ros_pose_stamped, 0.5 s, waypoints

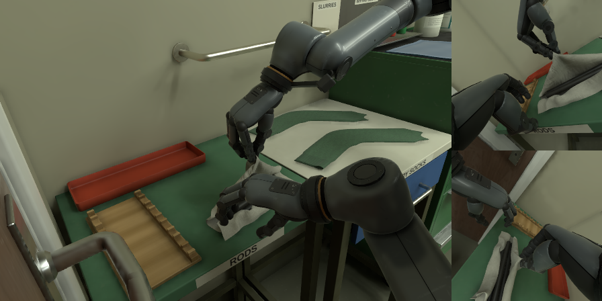R 497 83 118, 9 -3 -100, 31 95 0, 0, tips 16 39 124, 24 50 125, 6 50 126, -13 48 121. L 415 184 61, 45 16 -88, -84 -28 -47, 44, tips 17 -16 124, 26 -77 124, 6 -77 124, -15 -77 121. Camera 125 480 425, 66 -58 -48, -69 -72 -7
right_pose: {position: {x: 0.4968, y: 0.0826, z: 0.1176}, orientation: {x: 0.156, y: 0.987, z: -0.007, w: 0.045}}
right_gripper: {position: 0.0000}
right_thumb: {thumb_x: 0.0156, thumb_y: 0.0385, thumb_z: 0.1245}
right_index: {index_x: 0.0237, index_y: 0.0501, index_z: 0.1248}
right_middle: {middle_x: 0.0056, middle_y: 0.0504, middle_z: 0.1260}
right_ring: {ring_x: -0.0126, ring_y: 0.0476, ring_z: 0.1211}
left_pose: {position: {x: 0.4145, y: 0.1843, z: 0.0613}, orientation: {x: -0.787, y: 0.567, z: -0.140, w: 0.201}}
left_gripper: {position: 0.0442}
left_thumb: {thumb_x: 0.0170, thumb_y: -0.0162, thumb_z: 0.1235}
left_index: {index_x: 0.0263, index_y: -0.0767, index_z: 0.1244}
left_middle: {middle_x: 0.0056, middle_y: -0.0771, middle_z: 0.1244}
left_ring: {ring_x: -0.0153, ring_y: -0.0774, ring_z: 0.1206}

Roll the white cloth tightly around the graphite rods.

right_pose: {position: {x: 0.5758, y: 0.0739, z: 0.1016}, orientation: {x: 0.155, y: 0.983, z: -0.018, w: 0.094}}
right_thumb: {thumb_x: 0.0225, thumb_y: 0.0779, thumb_z: 0.1039}
right_index: {index_x: 0.0218, index_y: 0.0271, index_z: 0.1131}
right_middle: {middle_x: 0.0056, middle_y: 0.0365, middle_z: 0.1179}
right_ring: {ring_x: -0.0131, ring_y: 0.0475, ring_z: 0.1211}
left_pose: {position: {x: 0.4141, y: 0.1842, z: 0.0613}, orientation: {x: -0.785, y: 0.568, z: -0.142, w: 0.203}}
left_gripper: {position: 0.0447}
left_thumb: {thumb_x: 0.0168, thumb_y: -0.0159, thumb_z: 0.1236}
left_index: {index_x: 0.0263, index_y: -0.0768, index_z: 0.1244}
left_middle: {middle_x: 0.0056, middle_y: -0.0772, middle_z: 0.1244}
left_ring: {ring_x: -0.0153, ring_y: -0.0766, ring_z: 0.1208}
